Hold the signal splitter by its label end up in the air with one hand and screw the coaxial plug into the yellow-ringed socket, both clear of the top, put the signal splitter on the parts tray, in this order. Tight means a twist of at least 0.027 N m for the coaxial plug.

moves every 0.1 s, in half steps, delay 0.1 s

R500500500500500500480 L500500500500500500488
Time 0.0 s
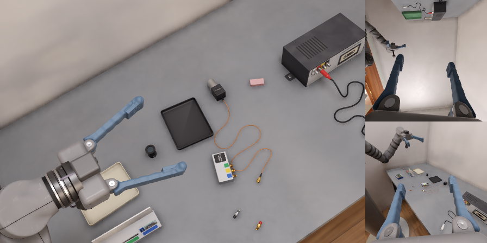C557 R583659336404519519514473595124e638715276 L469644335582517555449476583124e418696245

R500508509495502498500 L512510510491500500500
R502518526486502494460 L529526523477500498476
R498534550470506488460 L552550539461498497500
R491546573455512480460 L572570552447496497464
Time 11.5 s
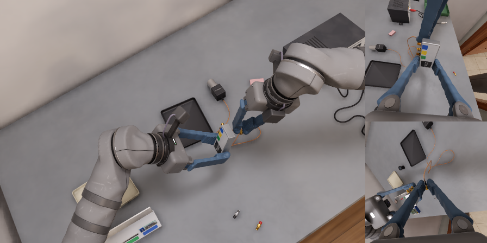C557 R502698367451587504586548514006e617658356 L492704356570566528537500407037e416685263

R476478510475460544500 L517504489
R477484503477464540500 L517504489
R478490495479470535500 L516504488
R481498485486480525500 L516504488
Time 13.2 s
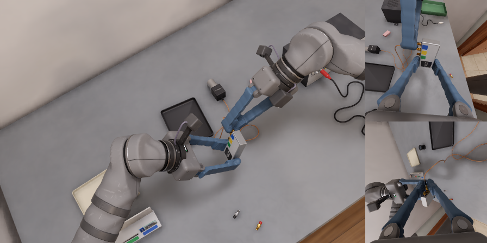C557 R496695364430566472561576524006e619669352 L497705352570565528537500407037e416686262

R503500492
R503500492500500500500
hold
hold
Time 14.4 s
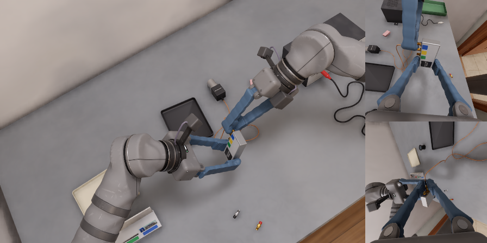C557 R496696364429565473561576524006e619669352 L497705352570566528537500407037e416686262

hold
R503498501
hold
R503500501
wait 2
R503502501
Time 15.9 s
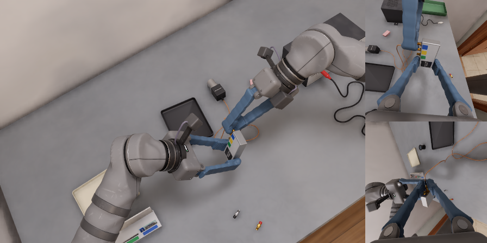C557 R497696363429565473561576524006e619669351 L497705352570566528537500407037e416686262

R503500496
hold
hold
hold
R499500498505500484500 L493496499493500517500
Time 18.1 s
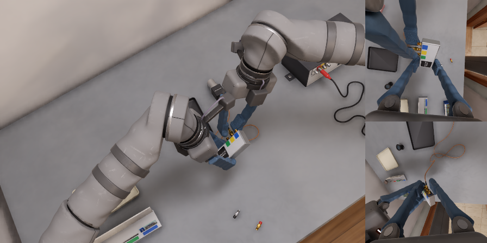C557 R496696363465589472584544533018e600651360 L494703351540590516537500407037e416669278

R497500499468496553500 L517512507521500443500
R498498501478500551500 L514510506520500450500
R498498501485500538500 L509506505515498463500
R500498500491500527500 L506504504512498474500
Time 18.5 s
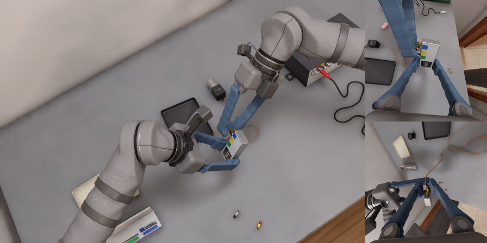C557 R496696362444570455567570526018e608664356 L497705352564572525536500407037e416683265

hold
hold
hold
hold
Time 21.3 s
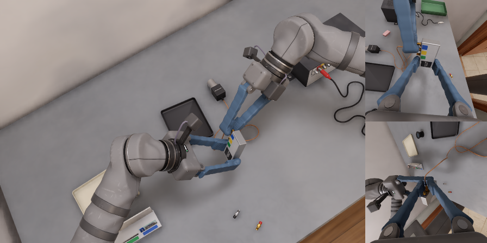C557 R496696362438563454560576524008e609667355 L497705352570566528537500407037e416686262

R500500500500500496500 L499498498500500504500
R500502500508500476500 L494496496492500524500
R500502500519500453500 L486490494483502546500
R501502502526500436500 L480486492474502566500
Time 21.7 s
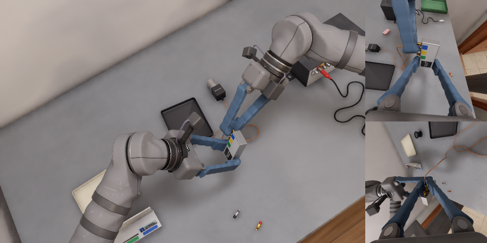C557 R496697362445570455567569526007e607663357 L497705352563573526537500407037e415681266

R501502502530500430500 L478482491473502571500
R504502503524500439500 L481484494476500561500
R501500502518502455510 L487486495484500544500
R501502502512502474500
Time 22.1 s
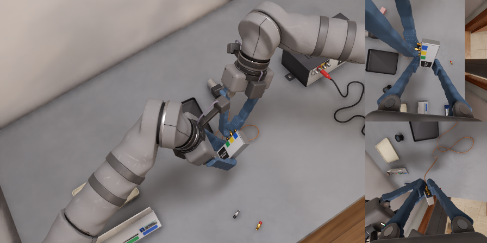C557 R496697362473590466586539534007e594647361 L493702351534593515537501407037e416664282

hold
hold
L500498500498500501500
hold
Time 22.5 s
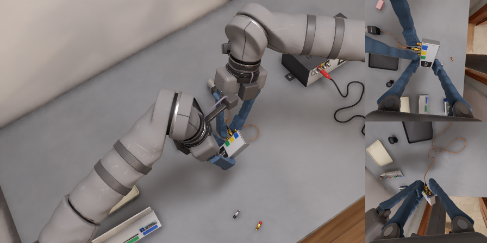C557 R496697362477592469588533534017e591645361 L493702351530594513537501407037e417661284

R500498500497500504500 L500500500501500497500
R498498501490500525500 L506506504509500478500
R497498499481500547500 L513514505519500453500
R496500497474500566500 L520518508526500434500
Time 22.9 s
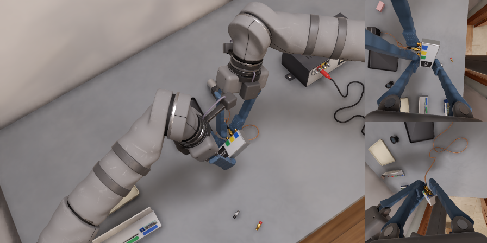C557 R496697362468588465584543533017e596649361 L494703351539591516537500407037e416666280

R496498497473500571500 L521516507529500428500
R498496501476502561500 L515510508525500441500
R499496503484502544489 L510508506519498457500
R499498503490502525500 L504504505510498475500
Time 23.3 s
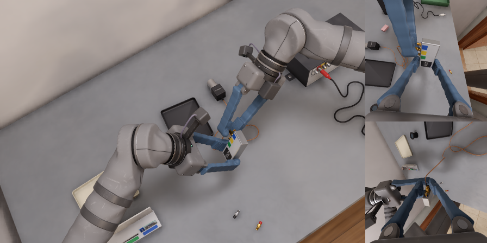C557 R496696362442568455564572525017e608664356 L497705352566570526536500407037e415683265

hold
R500500500 L501500502
hold
hold
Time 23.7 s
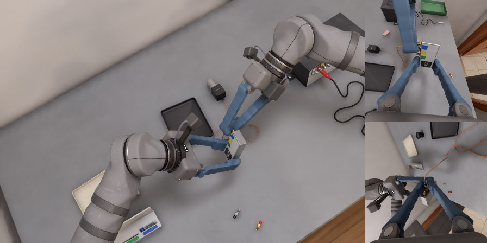C557 R496696362438563454561576523007e610667355 L497705352570566528537500407037e416685262

R499500498501500497497 L499498498500500504500
R499502498508498476500 L494496496492500524500
R502502499517498454500 L486492494483500546500
R503502501526500434500 L480486492474500566500
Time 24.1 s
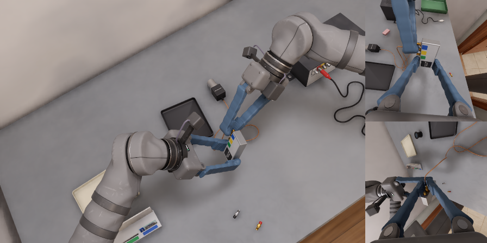C557 R496697362445570455567569526007e607662357 L497705352563573526537501407037e415681266

R503502501530500430500 L479482493473502571500
R503502501526502440500 L481482494476502561500
R501500502519502457511 L485486496484500544500
R501502502510502475500 L492492497490500525500
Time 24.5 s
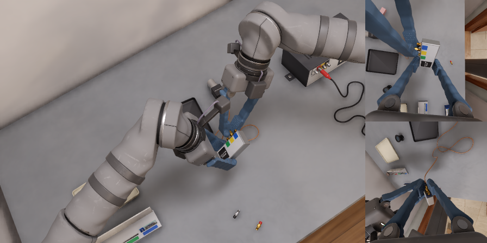C557 R496697362472590467586539534007e594647361 L493702351534593515537501407037e416663282

L496496500
hold
R500500500499500503500 L500500500501500497500
R497498499491500522500 L508506503508500476500
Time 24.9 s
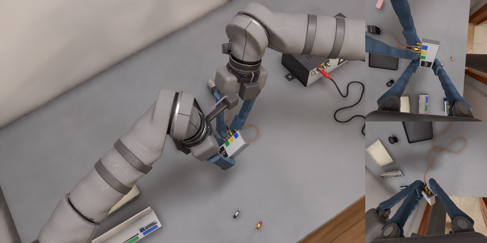C557 R496697362477592468588534534018e592645361 L493702351530595513537501407037e417661284

R496498497483500546500 L515512504518500451500
R497498499474500564500 L520518508526500434500
R497498499473500571500 L520516508529500428500
R498496501476502561500e569600464 L515512508525498441500
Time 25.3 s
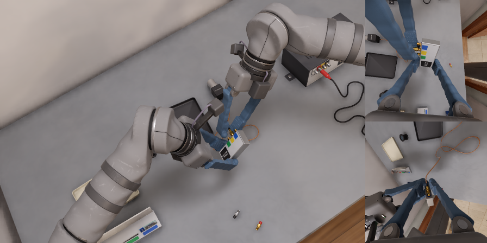C557 R496697362453578458574561529018e604657359 L496704351556580521536500407037e415676271

R498498501484502544500 L510506506519498457500
R500498500490502525500 L506502504510498475500
R501500502
R501500502498500505500
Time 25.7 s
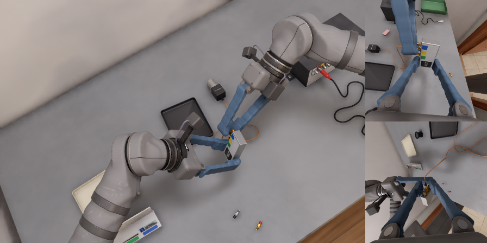C557 R496697362439564454561575524018e609667355 L497705352570566528537500407037e416685262

hold
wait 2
R500500500500500500489
hold
hold
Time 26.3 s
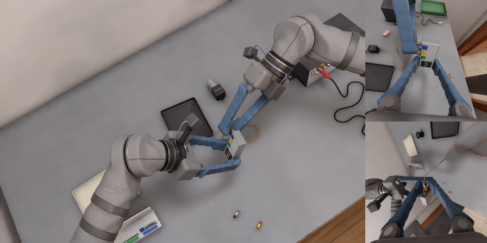C557 R496696362438563454560576524018e610667355 L497705352570566528537500407037e416685262

hold
hold
R500500500500500500497
hold
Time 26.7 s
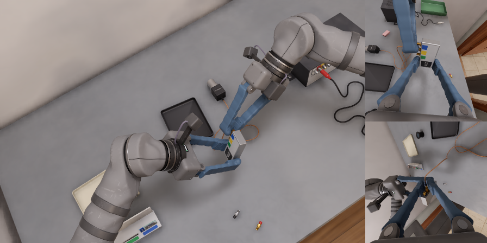C557 R496696362438563454560576524007e610667355 L497705352570566528537500407037e416685262

hold
R499502498505500487500 L496498497495500513500
R502502499514500464500 L488494495485502538500
R502502499521500443500 L481488494479502562500
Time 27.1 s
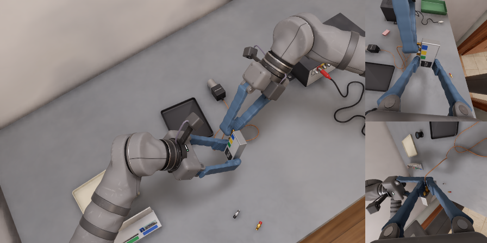C557 R496697362442568455565572525007e608664356 L497705352566571526537500407037e415683264

R503502501528500430500 L477484494472502574500
R501502502527500433500 L479482494474500569500
R501500502523500447500 L484484495479500553500
R501500502515502466511 L490488498488500535500
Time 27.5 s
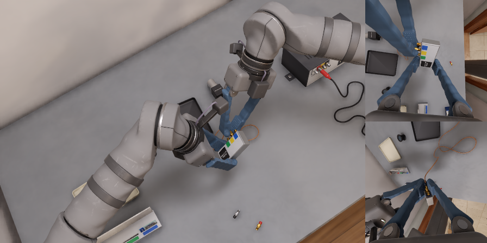C557 R496697362470589465585541534007e595648361 L494703351535592515537501407037e416664281

R500500500 L495494498
R500500500504502494500
hold
hold
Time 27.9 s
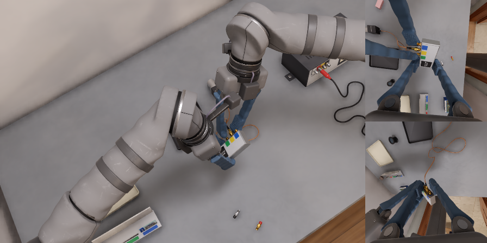C557 R496697362477592469588534534018e592645361 L493702350528595512536501407037e417660285

hold
R500500500495500512500 L504504503505500487500
R497500499486500536500 L511510504514500464500
R496500497477500558500 L516516505521500443500
R496498497473500571500 L520516508527500429500
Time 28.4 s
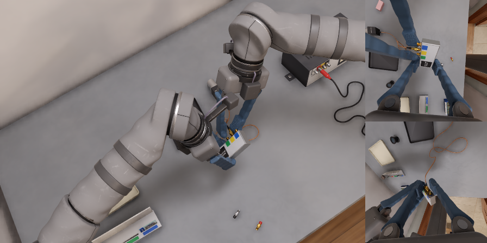C557 R496697362468588465584543533018e598651360 L494703351537592515536501407037e416667279

R497496499474500566500 L518514509527500433500
R498496501479500553500 L513510509521498447500
R499498503485502534489 L507506505515498466500
L504502503
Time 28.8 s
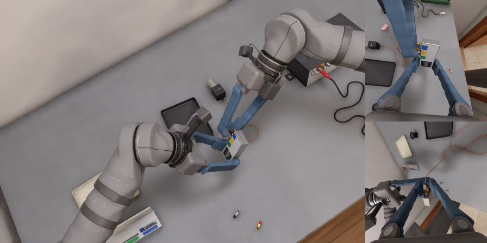C557 R496696362442568455564572525018e609665356 L497705352565571526536500407037e415683264

hold
R500500500499500503500
hold
hold
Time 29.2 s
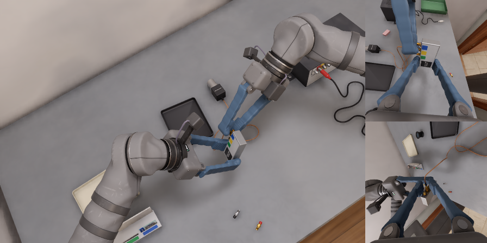C557 R496696362438563454561576523008e610667355 L497705352569567528537501407037e415684263

R500500500500500500497
hold
R500500500505500487500 L496498497495500513500
R502502499514500464500 L488494495486500536500
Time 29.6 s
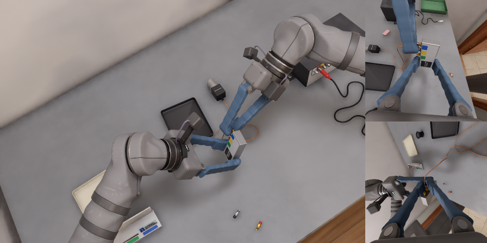C557 R496696362438563454561576523007e610666355 L497705352569567528537501407037e415684263

R502502499523498442500 L483488493479500557500
R503502501528500430500 L479484493472500570500
R502502504527500433500 L479482493473500567500
R502500504524502448500 L484484495479500553500
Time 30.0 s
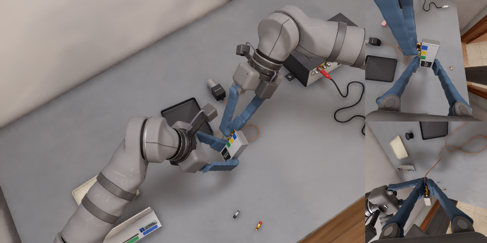C557 R496697362460583461579553531007e599651360 L495704351546587519537501407037e415668278

R501500502515502466511 L489490496487502533500
hold
hold
R500500500501500497500 L500498500499500503500
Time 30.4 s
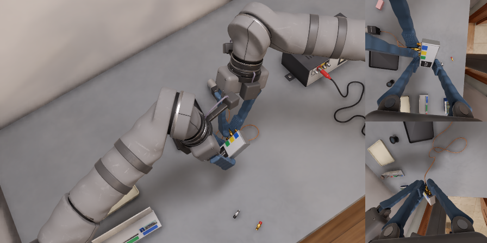C557 R496697362477592468588534534011e592645361 L493702351529595512536501407037e417660285

L500498500
hold
R497500499495500513500 L504504503505500487500
R497500499486500536500 L511510504514500464500
